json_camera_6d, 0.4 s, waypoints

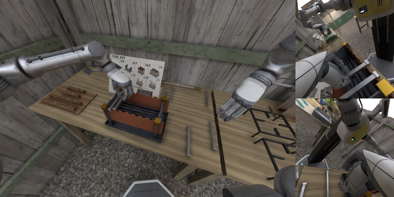R 323 63 427, -22 66 71, -75 35 -56, 42, tips 14 22 134, 25 80 135, 7 79 135, -11 81 132. L -131 -9 566, -3 74 67, -93 -26 25, 6, tips 16 -38 135, 25 -60 136, 7 -60 135, -12 -60 131. Base. Camera 599, 0 -69 -72
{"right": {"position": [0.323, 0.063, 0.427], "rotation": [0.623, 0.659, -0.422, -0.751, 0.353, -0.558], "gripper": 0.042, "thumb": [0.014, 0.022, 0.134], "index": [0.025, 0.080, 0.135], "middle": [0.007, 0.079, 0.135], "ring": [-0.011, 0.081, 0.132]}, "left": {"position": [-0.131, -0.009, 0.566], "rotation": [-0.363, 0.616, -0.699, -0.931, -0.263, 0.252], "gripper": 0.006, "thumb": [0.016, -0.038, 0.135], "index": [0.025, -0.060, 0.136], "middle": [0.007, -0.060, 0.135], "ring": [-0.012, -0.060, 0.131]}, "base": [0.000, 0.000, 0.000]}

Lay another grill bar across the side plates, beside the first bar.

{"right": {"position": [0.323, 0.062, 0.427], "rotation": [0.623, 0.659, -0.422, -0.751, 0.353, -0.557], "gripper": 0.042, "thumb": [0.014, 0.022, 0.133], "index": [0.024, 0.080, 0.135], "middle": [0.007, 0.079, 0.135], "ring": [-0.011, 0.080, 0.132]}, "left": {"position": [-0.133, 0.001, 0.579], "rotation": [-0.363, 0.617, -0.699, -0.931, -0.263, 0.252], "gripper": 0.000, "thumb": [0.019, -0.064, 0.124], "index": [0.023, -0.044, 0.129], "middle": [0.006, -0.055, 0.132], "ring": [-0.012, -0.056, 0.130]}, "base": [0.000, 0.000, -0.001]}
